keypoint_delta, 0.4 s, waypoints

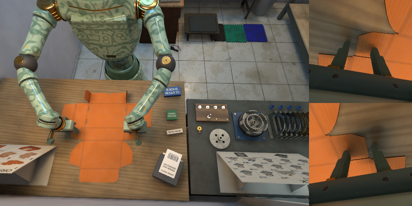R -453 962 270, 10 100 1, -100 10 0, 45. L -114 963 266, -9 100 1, -100 -9 1, 45. Base. Camera 984, -1 91 41, 100 1 0

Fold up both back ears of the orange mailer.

R507510501499501498499501498 L493509502502502497502501497 B500500500
